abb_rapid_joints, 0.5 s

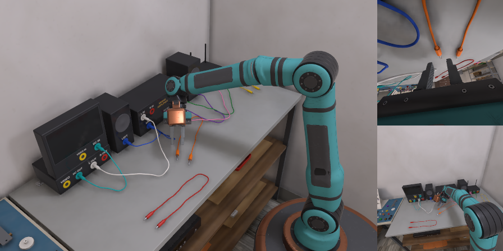R joints -4 9 106 35 87 -127, 639 167 53, -34 55 -76, -85 -53 0, 29. Camera -19 1035 955, 45 -66 -60, -83 -56 -2
MoveAbsJ [-4.0,9.1,106.1,34.8,87.0,-127.2], vmax, fine, tool0;
g_MoveTo 29.2;

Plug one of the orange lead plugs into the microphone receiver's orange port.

MoveAbsJ [-4.4,10.1,108.9,35.0,83.4,-129.2], vmax, fine, tool0;
